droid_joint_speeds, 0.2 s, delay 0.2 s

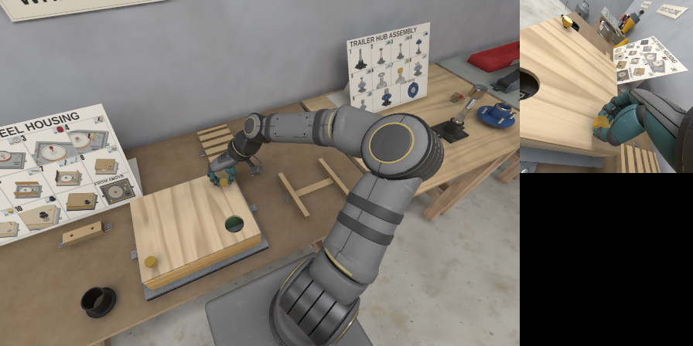R joints 70 42 72 115 -8 38 -68, 450 41 904, 0 0 -100, 40 92 0, 17, tips 11 24 104, 19 53 105, 3 53 105. Torso joints 517. Base. Camera 9 127 1484, 57 -26 -78, -41 -91 0

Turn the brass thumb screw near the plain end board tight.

[-0.43, -0.74, -0.34, 0.26, 0.41, -0.46, 0.89, 0.98, -0.001, 0.010, -0.005, -0.002, -0.006, -0.005, 0.000, 0.000, 0.000, -0.001, 0.000, 0.000, 0.00]
